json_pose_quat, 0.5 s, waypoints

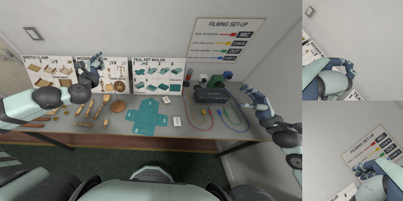R 432 -371 348, 44 89 13, 86 -46 23, 81, tips 13 -10 103, 18 89 104, 3 87 106, -11 89 102. L 542 220 432, 77 -64 5, -64 -77 4, 0, tips 28 -66 80, 24 -92 102, 4 -34 54, -9 -32 49. Base. Camera 128 3 665, 63 3 -78, 5 -100 0
{"right": {"position": [0.432, -0.371, 0.348], "rotation": [0.318, -0.516, -0.412, -0.680], "gripper": 0.081, "thumb": [0.013, -0.010, 0.103], "index": [0.018, 0.089, 0.104], "middle": [0.003, 0.087, 0.106], "ring": [-0.011, 0.089, 0.102]}, "left": {"position": [0.542, 0.220, 0.432], "rotation": [0.260, 0.653, -0.221, 0.676], "gripper": 0.000, "thumb": [0.028, -0.066, 0.080], "index": [0.024, -0.092, 0.102], "middle": [0.004, -0.034, 0.054], "ring": [-0.009, -0.032, 0.049]}, "base": [0.000, 0.000, 0.000]}

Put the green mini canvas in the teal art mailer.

{"right": {"position": [0.432, -0.371, 0.347], "rotation": [0.318, -0.515, -0.413, -0.681], "gripper": 0.061, "index": [0.013, 0.089, 0.104], "middle": [0.005, 0.037, 0.066], "ring": [-0.008, 0.033, 0.059]}, "left": {"position": [0.543, 0.220, 0.432], "thumb": [0.028, -0.065, 0.080], "ring": [-0.009, -0.032, 0.050]}}
